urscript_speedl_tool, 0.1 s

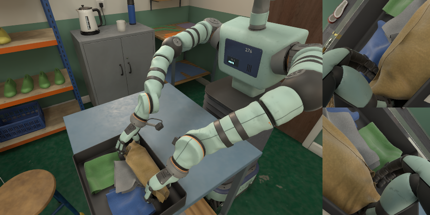R -125 549 456, 0 100 0, -85 0 -53, 40, tips 12 13 105, 17 65 105, 3 66 105. L -13 548 284, 0 100 0, 89 0 46, 39, tips 13 -13 104, 18 -65 105, 3 -65 105. Base. Camera 576, -1 60 80, 100 1 0

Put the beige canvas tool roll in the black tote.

speedl(in_tool([-0.008, 0.002, -0.006, 0.00, 0.00, 0.00]), a=5) # right
rq_move(124) # right
set_thumb([-0.001, -0.016, 0.000]) # right
set_index([0.000, 0.016, 0.000]) # right
set_middle([0.000, 0.015, 0.000]) # right
speedl(in_tool([-0.005, 0.006, -0.014, 0.00, 0.00, 0.00]), a=5) # left
rq_move(126) # left
set_thumb([-0.001, 0.016, 0.000]) # left
set_index([0.000, -0.015, 0.000]) # left
set_middle([0.000, -0.014, 0.000]) # left
set_base([0.000, 0.000, 0.00])
